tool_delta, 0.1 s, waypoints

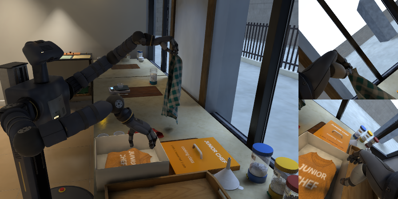R -26 522 848, 0 100 4, 99 0 11, 65, tips 15 7 125, 21 86 125, 4 86 125, -12 87 122, -28 89 109. L 149 205 1284, 67 74 -2, -74 67 2, 0, tips 15 -39 125, 21 -50 126, 4 -48 126, -12 -47 122, -28 -49 109. Base. Camera 707, 1 35 94, 100 -1 0

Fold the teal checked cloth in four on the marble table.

R492489496495515508496t500504500i500497500m500498500r500498500l500500500 L470506490500500501500t501482494i499510496m500505498r500500500l500500500 B500500501
